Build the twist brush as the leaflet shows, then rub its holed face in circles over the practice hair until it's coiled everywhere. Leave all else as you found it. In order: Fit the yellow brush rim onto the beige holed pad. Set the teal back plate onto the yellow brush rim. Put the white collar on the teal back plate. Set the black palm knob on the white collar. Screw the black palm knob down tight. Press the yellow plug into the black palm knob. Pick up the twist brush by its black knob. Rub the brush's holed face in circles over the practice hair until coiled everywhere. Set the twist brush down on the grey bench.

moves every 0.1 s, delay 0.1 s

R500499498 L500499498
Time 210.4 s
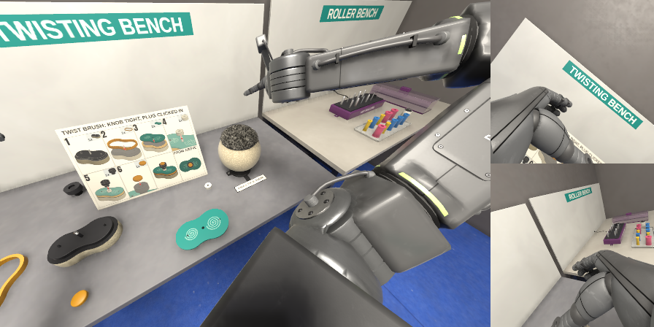C544 R513543371441550563573500568081t513490603i518589604m503590605r489590602l476588586e589508299 L405532301546507589588512454081t513510603i518411604m503411605r489410602l476412586e407598213 E450544

E510501
E534504
E569508
E601511
E622514
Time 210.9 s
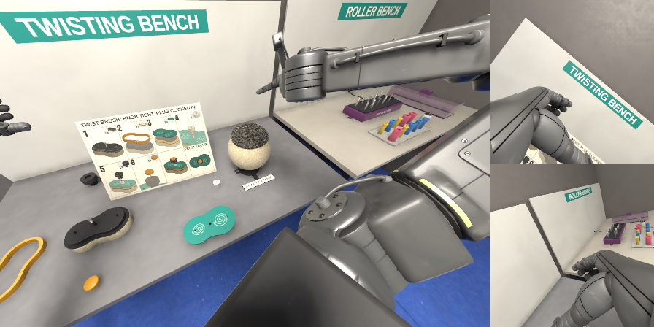C545 R535543368451550571583500556081t513490603i518589604m503590605r489590602l476588586e599508285 L417532316559507581580512441081t513510603i518411604m503411605r489410602l476412586e406597229 E459545

E624514
E609512
E577509
hold
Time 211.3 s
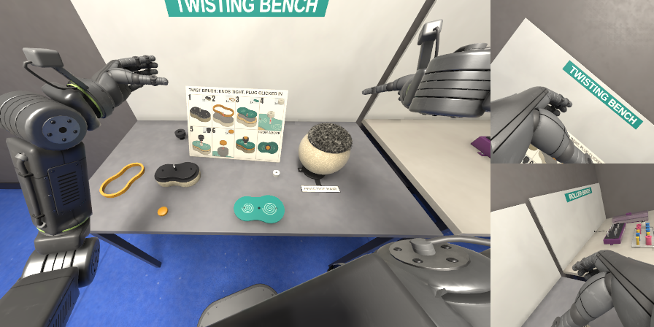C548 R597542338491550586599500511081t513490603i518589604m503590605r489590602l476588586e614507234 L468531347590507543542512410081t513510603i518411604m503411605r489410602l476412586e417596275 E487548

hold
hold
hold
hold
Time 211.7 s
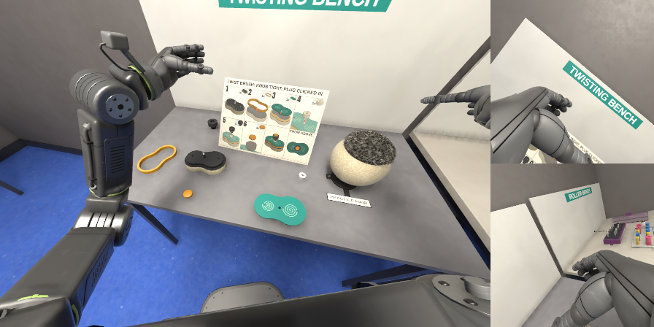C549 R607541328500550586600500500081t513490603i518589604m503590605r489590602l476588586e614506223 L480530350594507534533512406081t513510603i518411604m503411605r489410602l476412586e422596284 E493549

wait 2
Lt500501500i500498500
Lt500507497i500492496m500495498r500498499
Lt500514493i500488493m500490494r500492496l500496497
Lt499517489i500483489m500482488r500486492l499491493
Lt500515488i500484488m500487490r500485490l498485486
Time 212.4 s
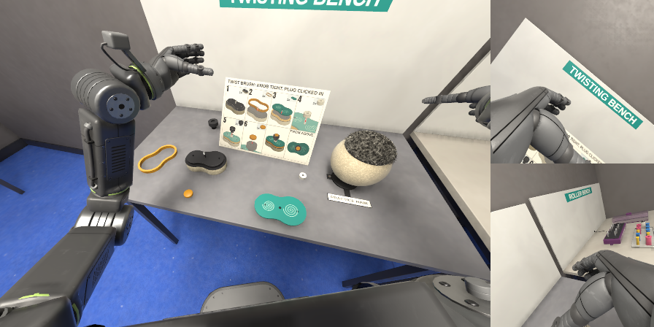C549 R607541328500550586600500500081t513490603i518589604m503590605r489590602l476588586e614506223 L480530350594507534533512406081t513522598i518402600m503401600r489403599l477410584e422596284 E493549

Lt500508492m500491493
Li500493493m500494495r500494495l499491491
Lt500501498i500497496r500495495
Lt500501499l499497497
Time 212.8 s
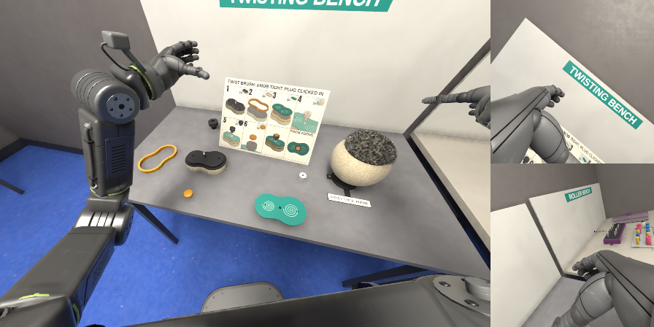C549 R607541328500550586600500500081t513490603i518589604m503590605r489590602l476588586e614506223 L480530350594507534533512406081t513530590i518390590m503390591r489392590l475398574e422596284 E493549

Rt500499500i500502500 Ll499497496
Rt500493497i500508496m500505498r500502499 Ll499497496
Rt499487493i500516491m500512493r500508496l499504497
Rt500483489i500517489m500514491r500515490l499509493
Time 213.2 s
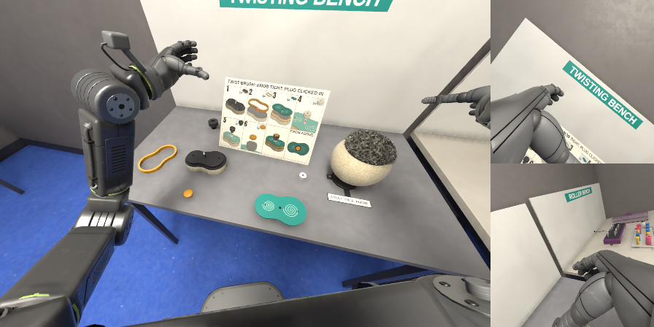C549 R607541328500550586600500500081t512484601i518594602m503594603r489592601l476588585e614506223 L480530350594507534533512406081t512531589i518390589m503389591r489389587l475397572e422596284 E493549

Rt499486489i500516488m500513490r500516489l498515486
Rt499491492i500511491m500511492
Ri500507492m500507494r500508494l499509491
Rt501498498i500502497
